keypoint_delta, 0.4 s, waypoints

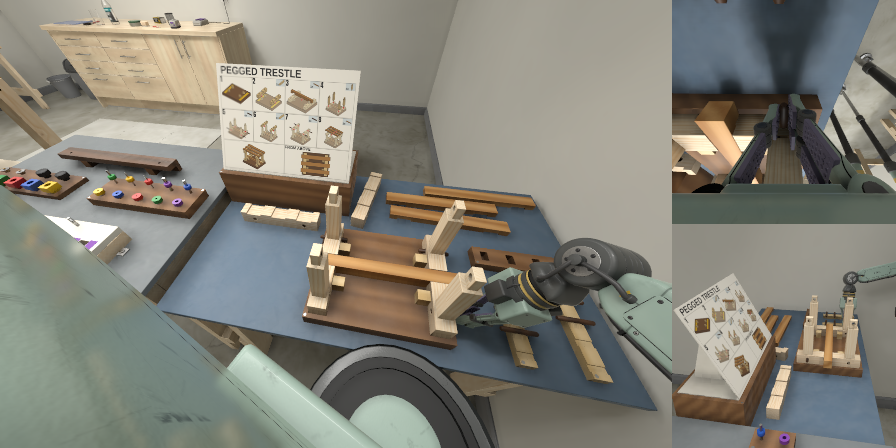R 289 505 174, -30 95 6, -18 0 -98, 11. Base. Head 31 49. Camera 574, 0 75 66, 100 0 0

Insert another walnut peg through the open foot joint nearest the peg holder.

R500500500503500515497500485 B500500500
